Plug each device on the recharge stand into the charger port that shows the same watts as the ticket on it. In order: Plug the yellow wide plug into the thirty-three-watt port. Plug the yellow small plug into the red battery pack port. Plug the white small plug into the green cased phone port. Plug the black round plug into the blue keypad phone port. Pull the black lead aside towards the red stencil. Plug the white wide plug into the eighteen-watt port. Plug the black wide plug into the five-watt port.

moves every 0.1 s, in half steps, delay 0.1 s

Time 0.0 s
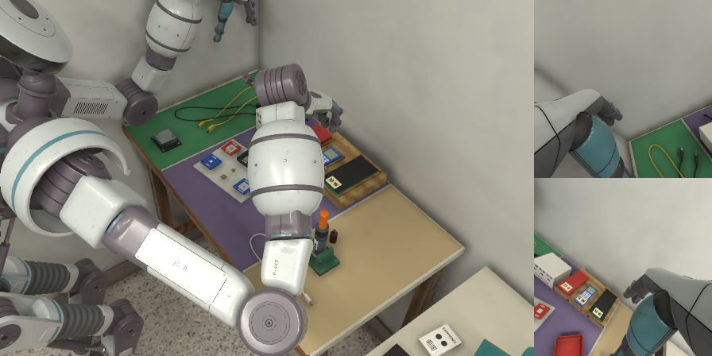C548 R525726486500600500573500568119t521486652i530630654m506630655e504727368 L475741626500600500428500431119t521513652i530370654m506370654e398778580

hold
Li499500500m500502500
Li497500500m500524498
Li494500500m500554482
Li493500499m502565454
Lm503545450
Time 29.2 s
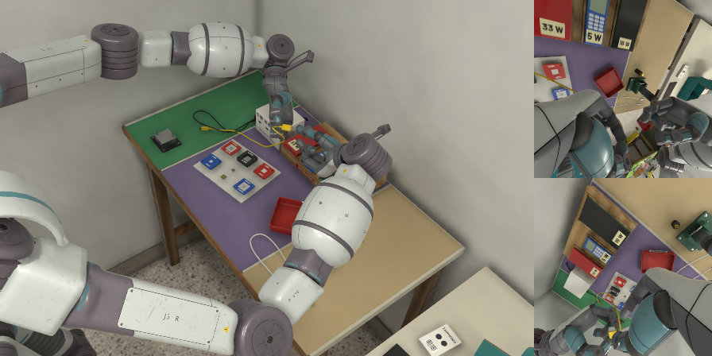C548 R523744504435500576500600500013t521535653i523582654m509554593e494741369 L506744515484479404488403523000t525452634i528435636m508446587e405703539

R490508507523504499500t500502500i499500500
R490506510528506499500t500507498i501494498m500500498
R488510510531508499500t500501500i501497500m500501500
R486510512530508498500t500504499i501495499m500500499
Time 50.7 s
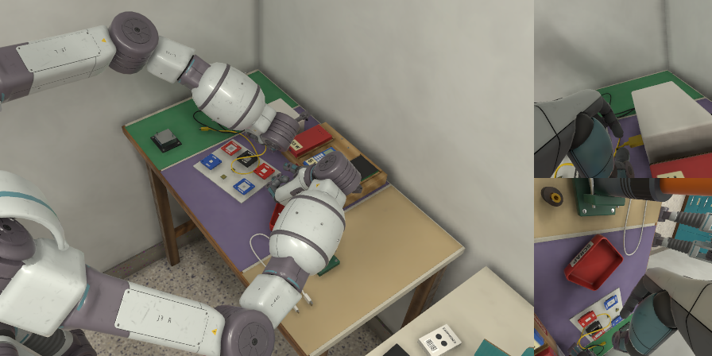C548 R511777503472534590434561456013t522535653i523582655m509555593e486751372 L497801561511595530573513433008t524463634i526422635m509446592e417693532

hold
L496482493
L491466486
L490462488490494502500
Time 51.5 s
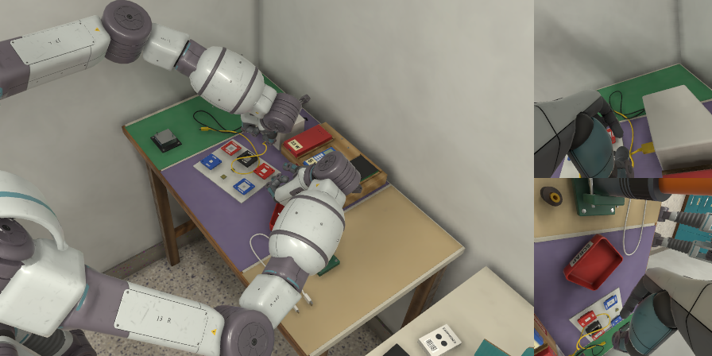C548 R511777503472534590434561456013t522535653i523582655m509555593e486751372 L495792558506599516579505439007t524462634i526422635m509445593e414688536

L484472502468476502500
L483472500469476501500
L480474503470474502500
L479474505470474502500
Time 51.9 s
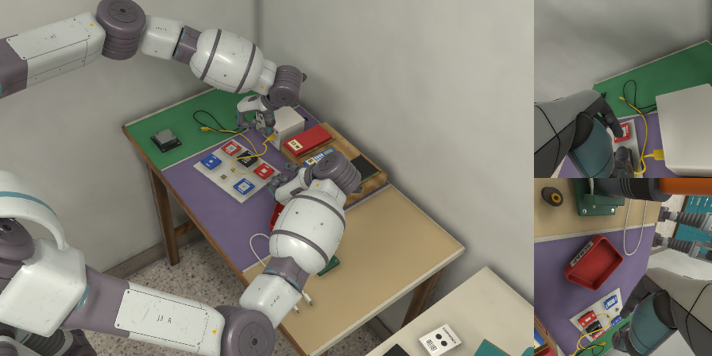C548 R511777503472534590434561457013t522535653i523582655m509555593e486751372 L491786557504600494589494455007t524462634i526422635m509445593e411687539

L478474506470472502500
L473476508470472502500
L469480507472470501500
L463484510475470501500
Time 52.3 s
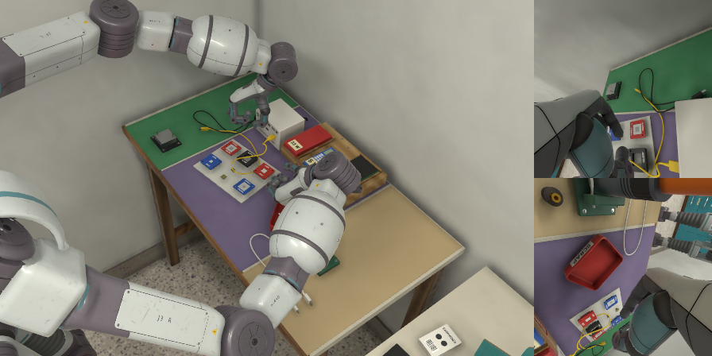C548 R511777503472534590434561456013t522535653i523582655m509555593e486751372 L486781557506596474596487476007t524462634i526422635m509445593e406688543

L461488512476468502500
L459492514477468503500
L459494514479466502500
L459494517480466503500
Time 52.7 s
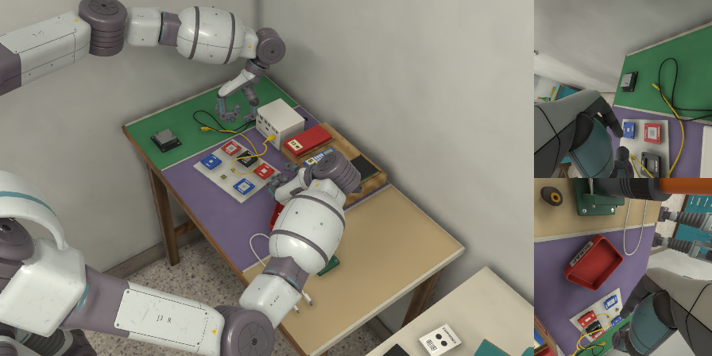C548 R511777503472534590434561456013t522535653i523582655m509555593e486751372 L478778559513591461599487502007t524462634i526422635m509445593e398691547

L458498518482464505500
L460498520485464505500
L458500521487464505500
L461502521490464507500
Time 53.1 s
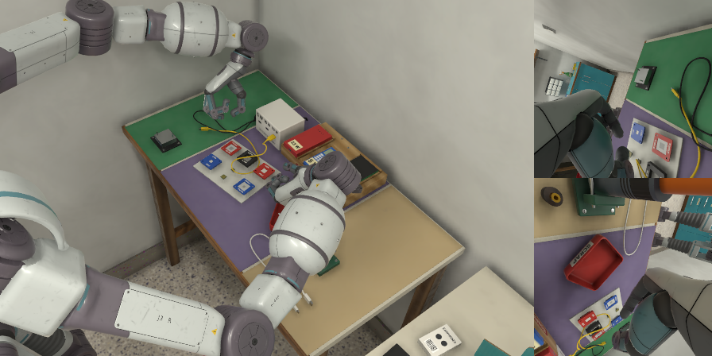C548 R511777503472534590434561456013t522535653i523582655m509555593e486751372 L470778563522587455595491529007t524462634i526422635m509445593e389694552

L462502522492462509500
L467504524493462510500
L468508525495462511500
L472512526496462513500
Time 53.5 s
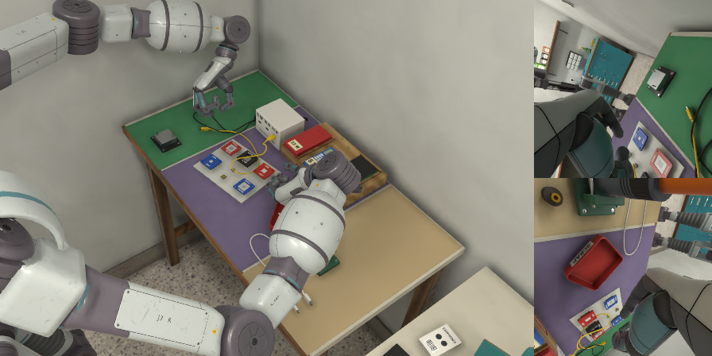C548 R511777503472534590434561456013t522535653i523582655m509555593e486751372 L462778567528586458584499555007t524462634i526422635m509445593e379696556

L474512528499464513500
L478516526500464514500
L481520526502464516500
L486524523503464517500e487504505
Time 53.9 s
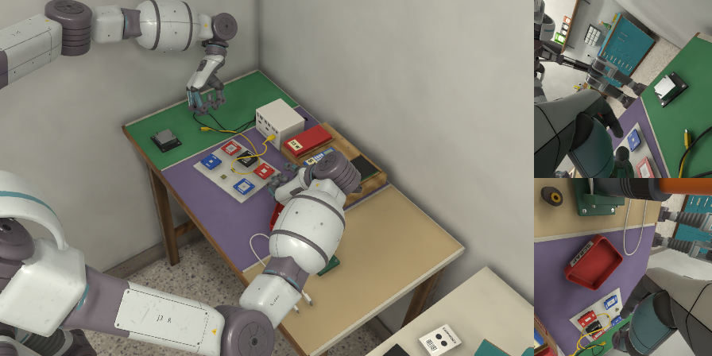C548 R511777503472534590434561456013t522535653i523582655m509555593e486751372 L457781573530589466566507575007t524462634i526422635m509445593e373698557

L491526521505466515500e492502503
L495526520506466517500
L499526518506466517500
L500530514506466520500
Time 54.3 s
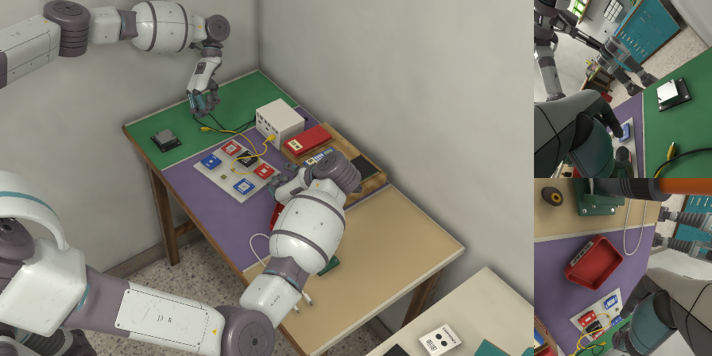C548 R511777503472534590434561457013t522535653i523582655m509555593e486751372 L455787579526594476543511590007t524462634i526422635m509445593e371699558

L500532514508466518500
L503528514508466518500
L502526513509466520500
L502528510509466520500
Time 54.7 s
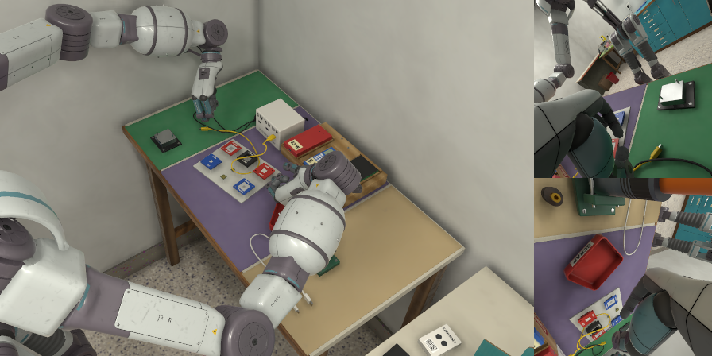C548 R511777503472534590434561456013t522535653i523582655m509555593e486751372 L455794582517598486518511598007t524462634i526422635m509445593e372702557

L502528510510466518500
L502526510509468517500
L502524507510470515500
L500520506507476513500
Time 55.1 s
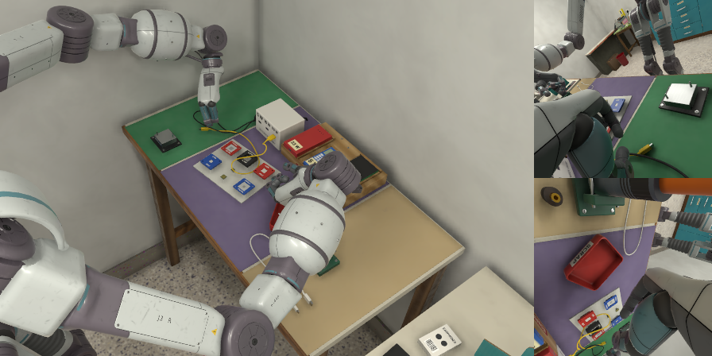C548 R511777503472534590434561456013t522535653i523582655m509555593e486751372 L455800584504600497490503599007t524462634i526422635m509445593e372703556

L499514504506482508500
L500508503504490504500
hold
hold
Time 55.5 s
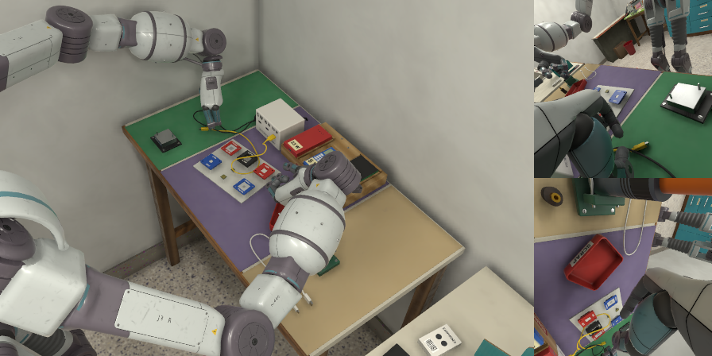C548 R511777503472534590434561456013t522535653i523582655m509555593e486751372 L455802585500600500481500598007t524462634i526422635m509445593e371703557

L489506497499506504500
L476512496499510507500
L463520493497514511500
L456524494498518514500
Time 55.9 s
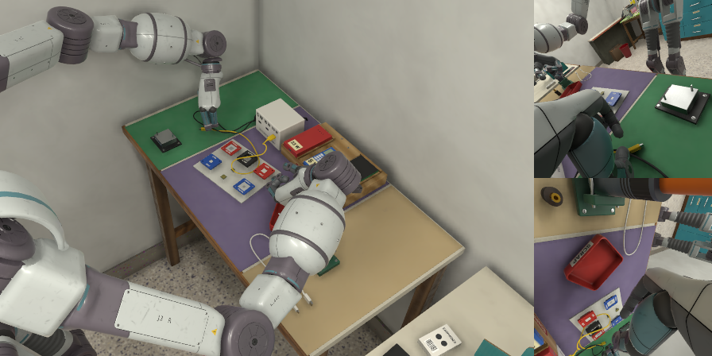C548 R511777503472534590434561456013t522535653i523582655m509555593e486751372 L451804585496600500486500599007t524462634i526422635m509445593e372704556

L462528494499516513500
L473528497499510510500
L486526498500506506500
L496524496
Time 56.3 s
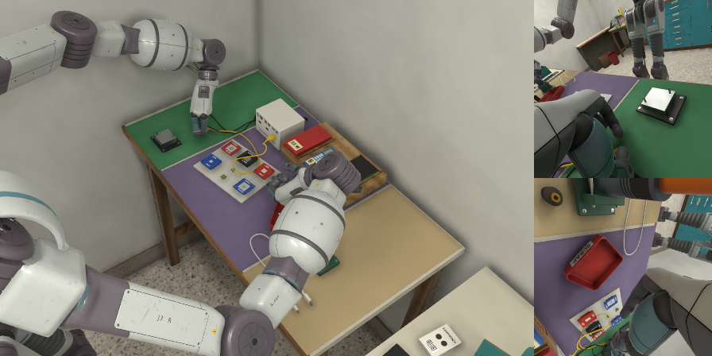C548 R511777503472534590434561456013t522535653i523582655m509555593e486751372 L444810583488599499496500600007t524462634i526422635m509445593e374707554

L500516500
L500506500
Lt500500499i500502500
Lt500498499i501504499m500500497
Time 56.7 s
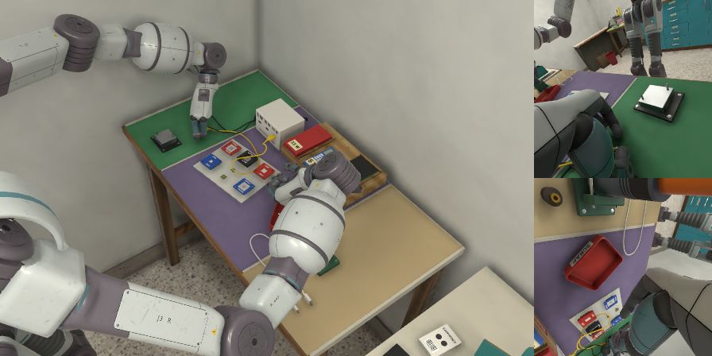C548 R511777503472534590434561456013t522535653i523582655m509555593e486751372 L444811583488599500496500600007t524461633i526423635m509445593e375708554

Lt500495498i501506498m500501496
L510500504m500500496
L521496504t500498500i500502500m500500496
L530496501t500504502i499494502m500500503
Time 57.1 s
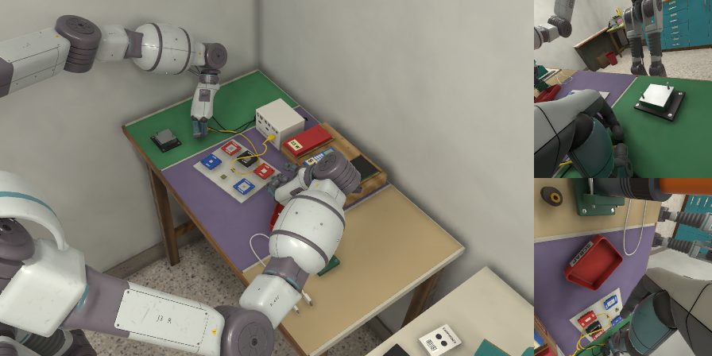C548 R511777503472534590434561456013t522535653i523582655m509555593e486751372 L445812584488599500496500600000t524457631i527428633m509446588e376708553

L530498501i499494502m500501504
L528500502
L528500502m500499502
L527502501
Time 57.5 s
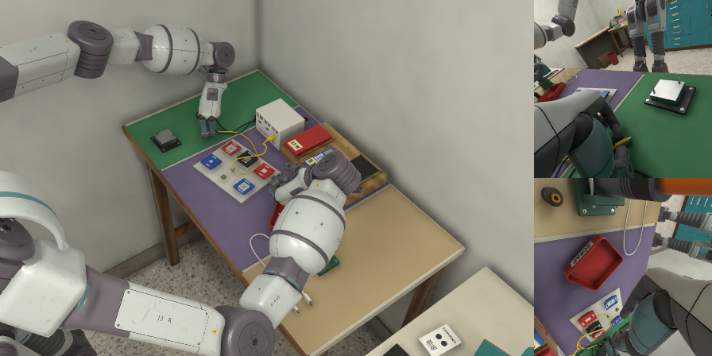C548 R511777503472534590434561456013t522535653i523582655m509555593e486751372 L451811584488599499496500600006t525461633i526423635m509446592e384710549

L524502501
L516500501
hold
hold
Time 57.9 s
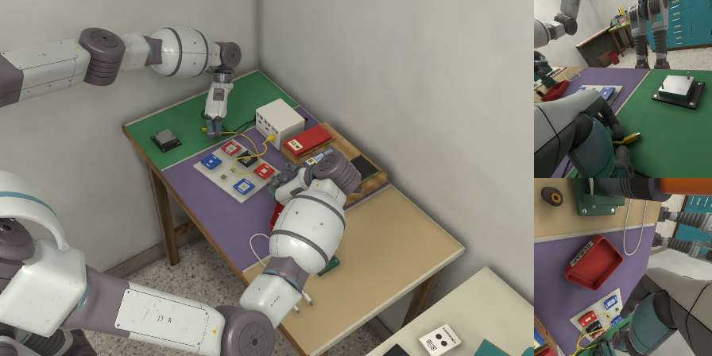C548 R511777503472534590434561456013t522535653i523582655m509555593e486751372 L455811584488599500496500600007t525462633i526422635m509445593e392711544

hold
R500500500 L501500499t499496500i500503500
L504498496t500494500i501505500
L504498496t500495500
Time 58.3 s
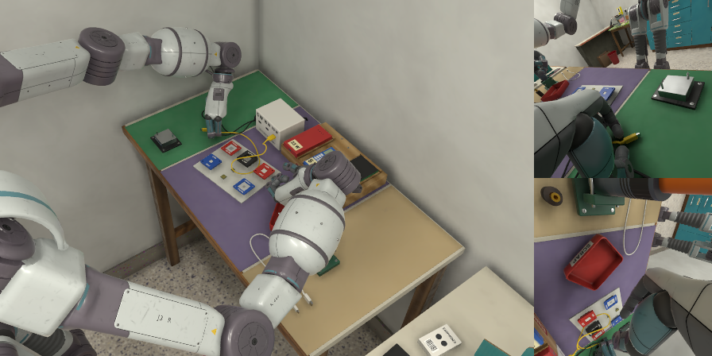C548 R511777503472534590434561456013t522535653i523582655m509555593e486751372 L455811584488599500496500600004t524460633i526424635m509445593e392711545

Lt500497500i501505500
L500500500t499498500i500505500
Lt500497500i500505500
Lt500496500i500505500
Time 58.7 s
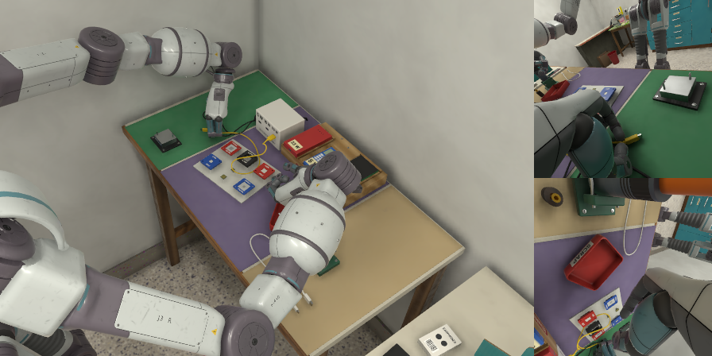C548 R511777503472534590434561456013t522535653i523582655m509555593e486751372 L456811584488599500496500600000t524455633i527430635m509445593e392711545

Lt500496500i500505500
Lt500496500i501505499
Lt500495499i501505498
Lt500499499i500502499
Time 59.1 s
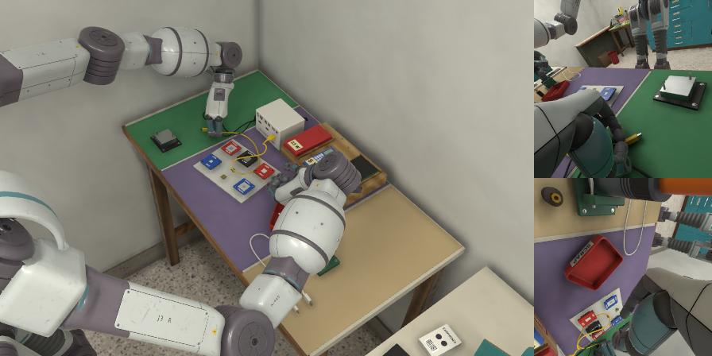C548 R511777503472534590434561456013t522535653i523582655m509555593e486751372 L456811584488599500496500600000t524452634i528434636m509445593e392711545

Lt500497498i501504498m500500498
Lm500501496
hold
L499500499t500496498m500500496
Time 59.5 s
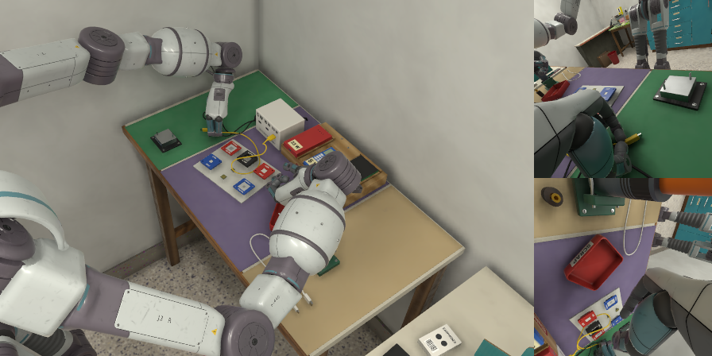C548 R511777503472534590434561456013t522535653i523582655m509555593e486751372 L456811584488599500496500600000t525453634i528434636m509446590e392711545

L497494489t500494496i501506496m500500496
L494486475t500493496m500500496
L488476458m500500496
L484470444497504497500t500492496i501508496m500500496
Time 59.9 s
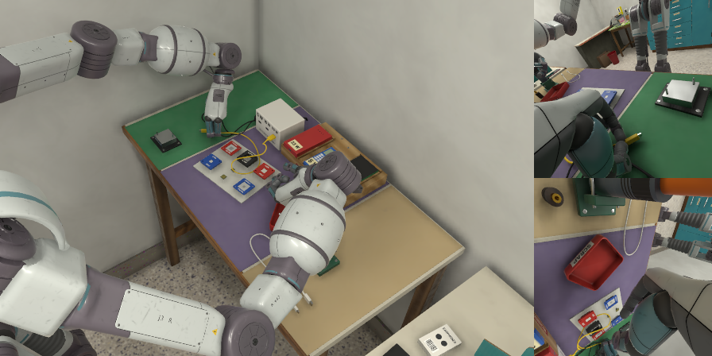C548 R511777503472534590434561456013t522535653i523582655m509555593e486751372 L455809580488599500496499600000t525452634i528435636m509446585e387709548

L487462441491512492500t500491495i501509495m500500496
L496456446485520486500t501490495i502510495e458474524
L506454456481526482500t501489494i502511494m500499498
L513452463480528481500t501487493i502511493m500499498
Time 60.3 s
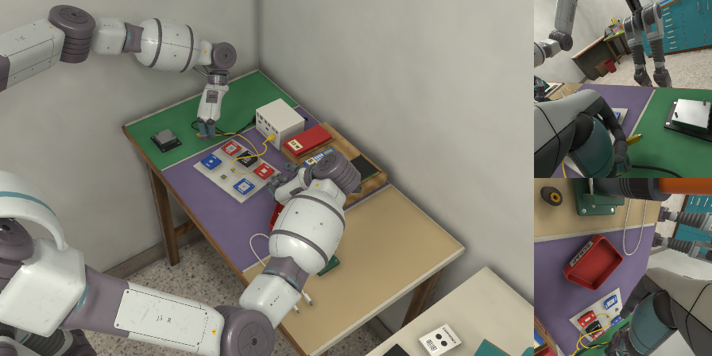C548 R511777503472534590434561456013t522535653i523582655m509555593e486751372 L453801568494600495507505600000t525452634i528435636m509446581e373703556

L517454467480528478500i502512492m500499498
L520452470481528476500m500499499
L522454471481528476500t499487493i498511493
L525454471482526478500
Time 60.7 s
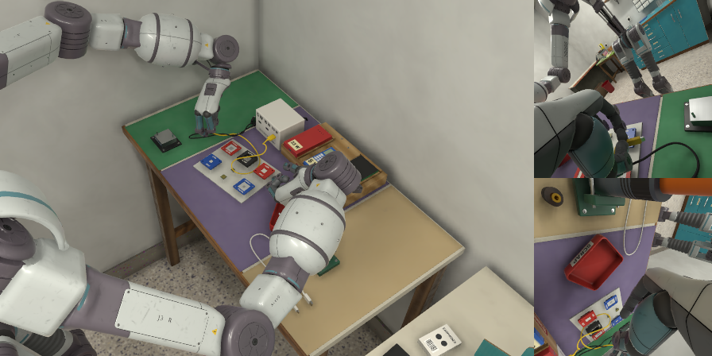C548 R511777503472534590434561456013t522535653i523582655m509555593e486751372 L458790560510597480532516593000t526452634i531436636m509444579e372700557

L528454474484526476500
L528454477484526474500
L526454478484524474500
L525456480485524475500
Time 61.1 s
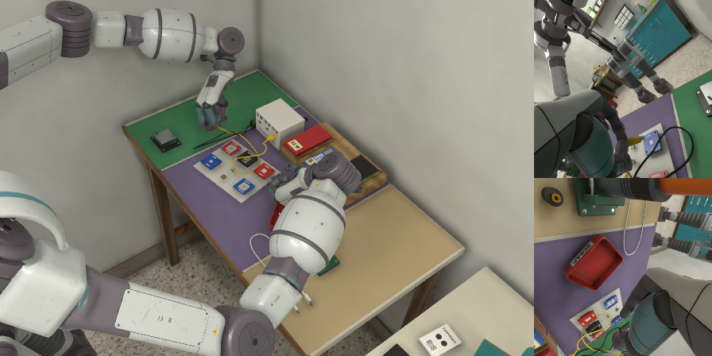C548 R511777503472534590434561456013t522535653i523582655m509555593e486751372 L464781555521592467550519585000t526452634i530436636m509444579e373699557

L525456480487524473500
L525456480485524472500
L526456481486524471500
L526456481486522471500
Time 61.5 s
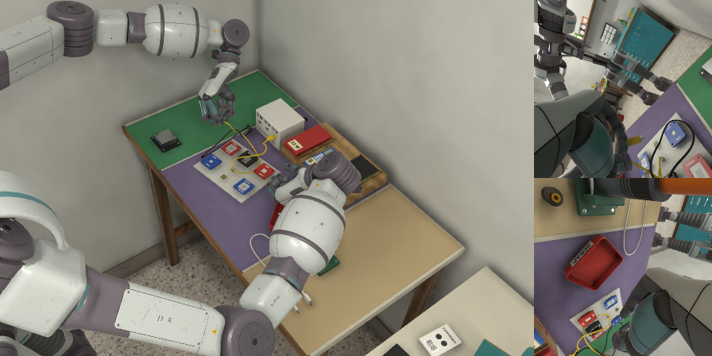C548 R511777503472534590434561456013t522535653i523582655m509555593e486751372 L470771550532583453567515573000t526452634i530436636m509444579e375699557

L526458478486522471500
L528460477488522469500
L530462477488522469500
L530464477488520469500
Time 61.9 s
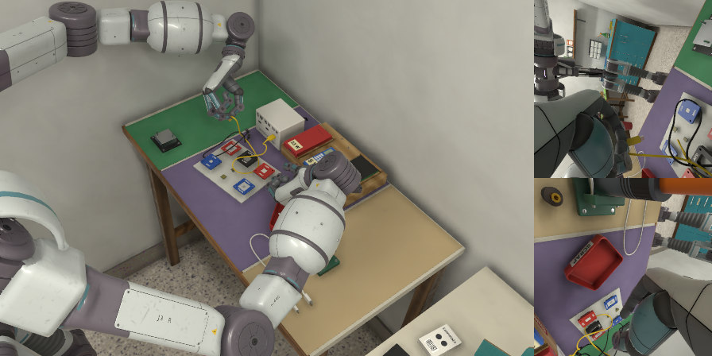C548 R511777503472534590434561456013t522535653i523582655m509555593e486751372 L477761544541568439582503558000t526452634i530436636m509444579e378699556

L529470475489520468500e513496495
L529472475489520468500
L529474475492520468500
L529480475492518468500
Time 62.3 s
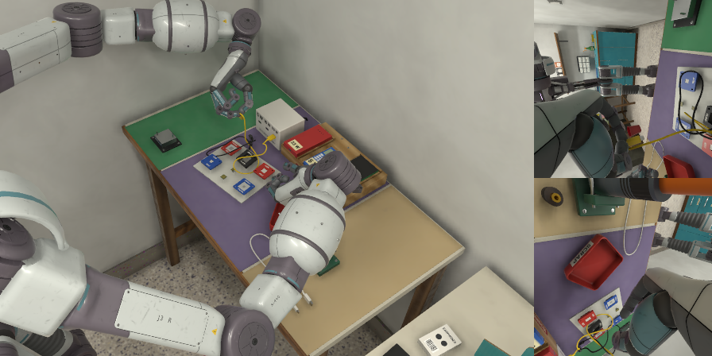C548 R511777503472534590434561456013t522535653i523582655m509555593e486751372 L483754539545555429588489547000t526452634i530436636m509444579e380698555

L528482477491518466500
L528484477491518466500
L525488477493518466500
L523492478493518466500
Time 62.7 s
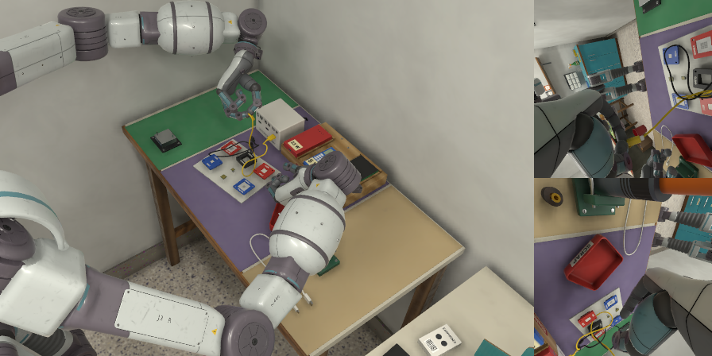C548 R511777503472534590434561456013t522535653i523582655m509555593e486751372 L489750533545537419588467534000t526452634i530436636m509444579e384701552

L522494480493518466500
R500498500 L521496481493518466500
R503492500506496497500 L521496484495516465500
R508484500511492491500 L518498484495516465500
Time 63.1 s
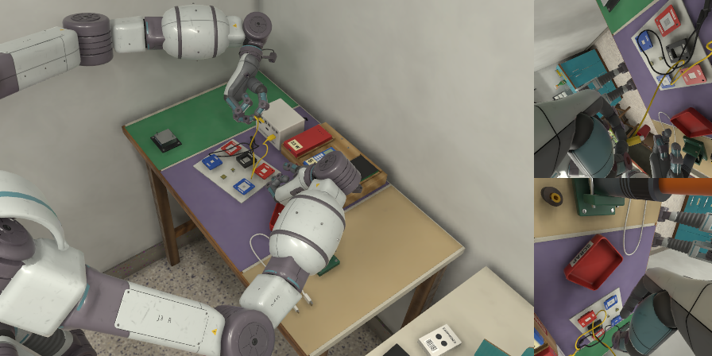C548 R511776503472533590435562457013t522535653i523582655m509555593e486751372 L494748529541522412581447525000t526452634i530436636m509444579e387703550

R511476500517488485500 L517500485495516465500
R514468500521484481500 L515500484495516465500
R517464500524482481500 L517498485496516466500
R517464500525482480500 L515498487498516465500
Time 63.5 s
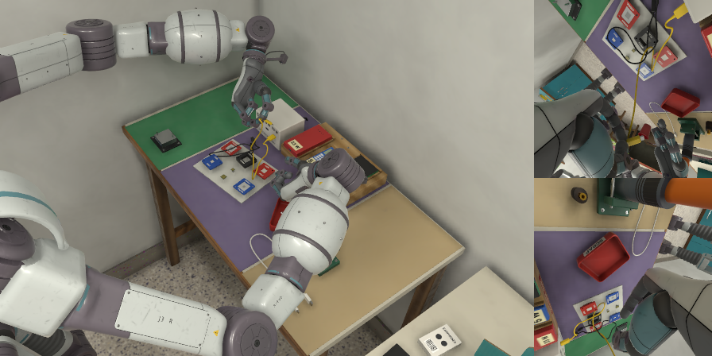C548 R514769503465524591448575460013t522535653i523582655m509555593e488749370 L497747525534509406568429518000t526452634i530436636m509444579e389706548

R517464500525482480500 L515498487498516465500
R517462500525482479500 L512498487498516465500
R518460501525482480500 L515496487498516465500i501512492
R517462502525482480500 L515498487498516465500
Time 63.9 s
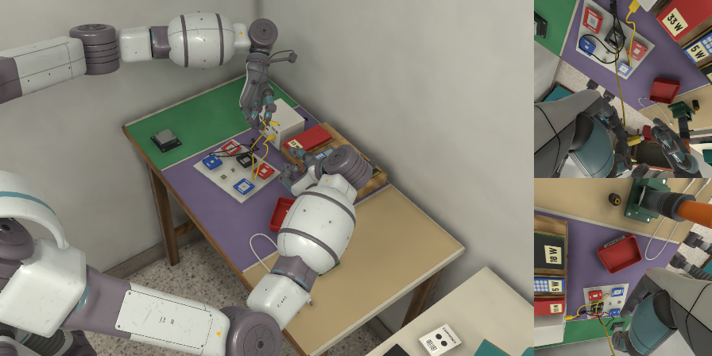C548 R517761503456514589465589469013t522535653i523582655m509555593e490747369 L499746522523500403549413512000t525451634i529436636m509444579e391708547

R517462502525482480500 L517498485500516465500
R518462501526482478500 L518496484500514465500
R517462500526482478500 L519494482499514463500
R514466500524484481500 L518500484499514466500
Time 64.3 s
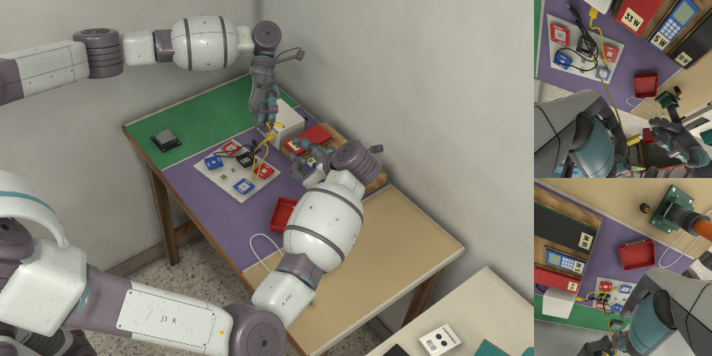C548 R520754503446506584482596481013t522535653i523582655m509555593e491745369 L502745519512495401529405508000t525451634i528436636m509444579e393709545

R510478501514490488500 L512498490499510480500
hold
R500500500
L497502500500498500500
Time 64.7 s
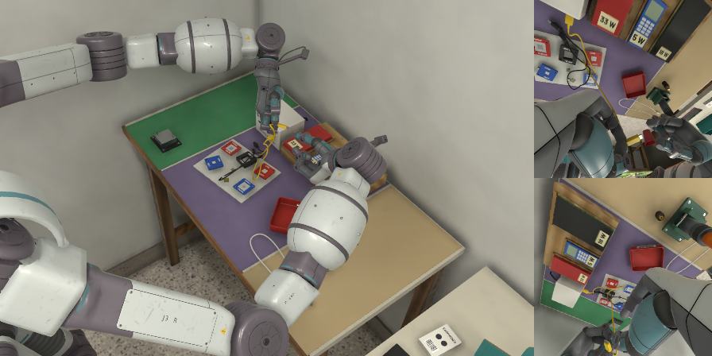C548 R521750503441503581490599488013t522535653i523582655m509555593e492743369 L504745517505494400517402507000t525451634i528436636m509444579e395710543

hold
L500500500
R503498500501500499500 L503500500500502497500
R507486501510494493500 L511500491501506487500
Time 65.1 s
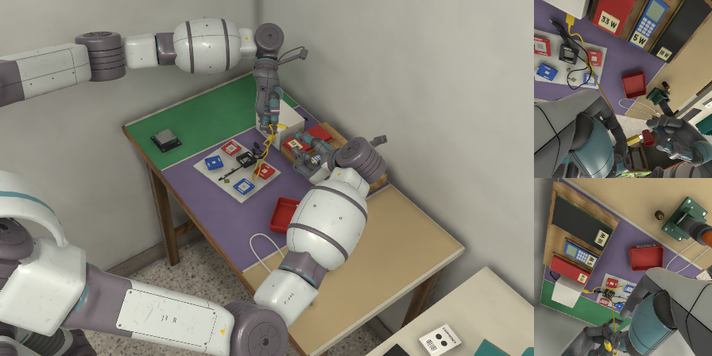C548 R521750503442503581490599488013t522535653i523582655m509555593e492743369 L504745517506494400517402507000t525451634i528436636m509444579e394711544

R513474501518488487500 L518498484502512474500
R513472501517488485500e502496510 L519498482501512473500
R510482501512492490500 L515498487499508480500
R503492503507496496500 L507500493
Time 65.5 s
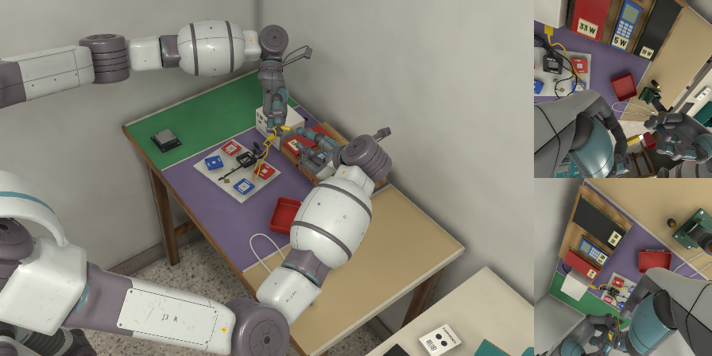C548 R523745503436500577499600498013t522535653i523582655m509555593e493742370 L507745515498494400502400506000t525452634i528436636m509444579e397711542

hold
L500500500501500499500
hold
L500500500500500500500
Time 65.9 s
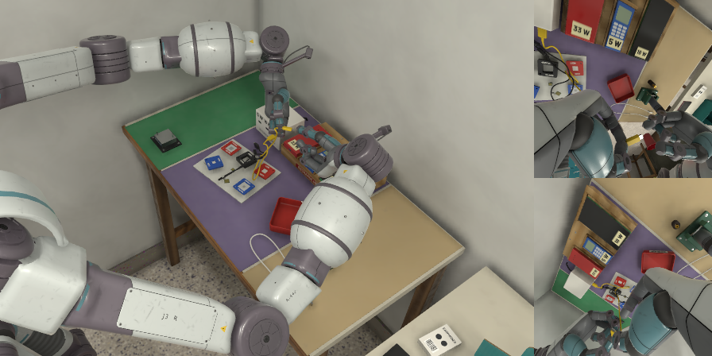C548 R523744504435500576500600500013t522535653i523582655m509555593e493743371 L507745514497495400499400505000t525452634i528436636m509444579e398711541

Rt500501500i500498500
R497498500496502502500
R493496502490506502500t500507498i501493498m500500498
R487494505483510503500t500502500i500498500m499500500
R483494506479514508500t500503499i500496499m500500499
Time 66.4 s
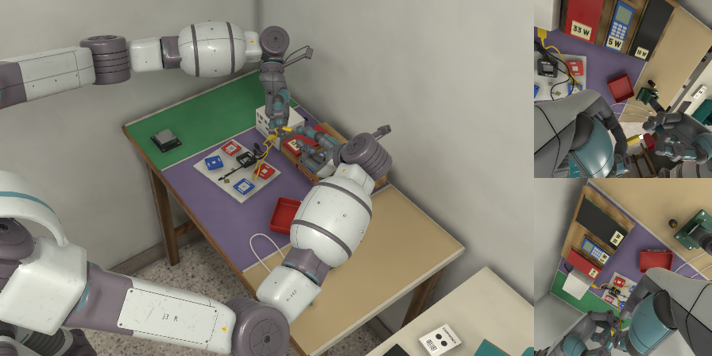C548 R523744504437502578499600497009t522537653i523578654m509555593e493742370 L507745514497495400499400505000t525452634i528436636m509444579e398711541

R483492506476516508500t501508498i502491498m500500497
R485494507478514506500t500497501i500502501m500500501
R483496512485510505500t500502500i500498500m500499500
R484500517490506505500t499495502i499506502m500500502
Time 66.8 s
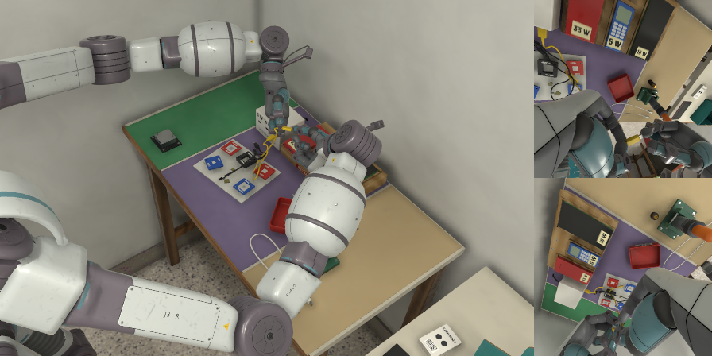C548 R520743505445511583493598482001t522543651i525573653m509555591e495740371 L507745514497495400499400505000t525452634i528436636m509444579e398711541

R484504523494502503500i499503501
R485502524
R491502516
hold
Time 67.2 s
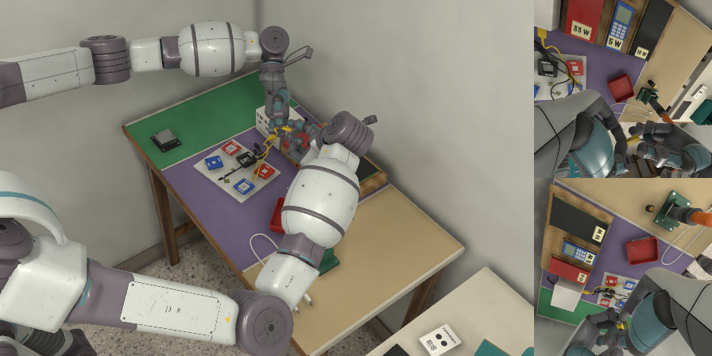C548 R517743510447514584490597477008t521538653i523578655m509555593e495740374 L507745514497495400499400505000t525452634i528436636m509444579e398711541

hold
hold
hold
Rt500503500i500497500
